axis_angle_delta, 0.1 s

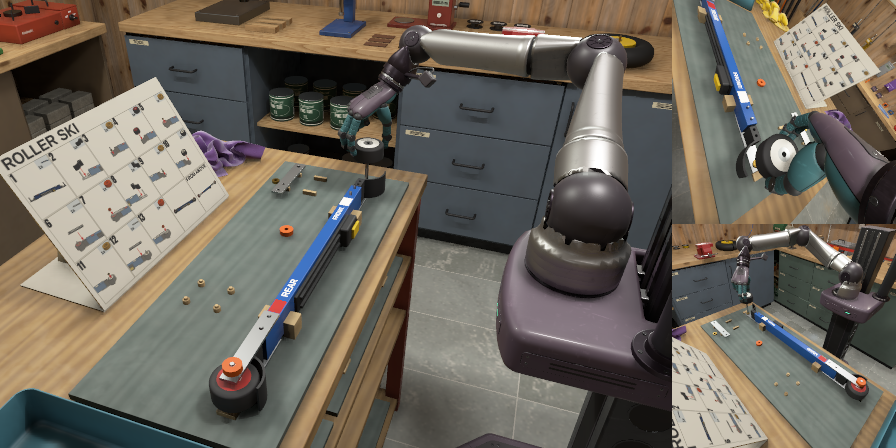R 488 -316 126, 0 0 -100, 76 65 0, 63, tips 15 5 124, 24 82 125, 6 82 125, -10 43 56, -22 41 51. Base. Camera 176 784 676, 27 -79 -55, -94 -33 1

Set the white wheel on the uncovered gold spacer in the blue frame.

position: 0.1 0.0 -0.2; gripper: 4.8; thumb: 0.1 1.8 -0.1; index: -0.1 -0.9 -0.1; middle: 0.0 -0.9 -0.2; ring: 0.0 -0.1 0.0; little: 0.0 0.0 0.0
